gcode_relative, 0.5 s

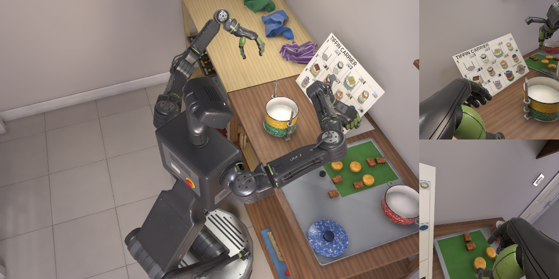R 606 -254 1015, 22 -21 -95, 24 -94 26, 30, tips 15 16 125, 15 78 125, 6 44 75, -10 40 66, -22 39 60. L 587 279 1069, -14 -44 -89, -77 62 -18, 60, tips 15 -9 125, 21 -85 125, 4 -84 125, -12 -85 122, -27 -87 109. Base. Camera -470 -662 2286, 38 47 -80, 74 -67 -4

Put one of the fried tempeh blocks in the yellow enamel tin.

T1 G91 G1 X15.2 Y-67.8 Z-35.4 A3.9 B-7.3 C-18.5 S30.5
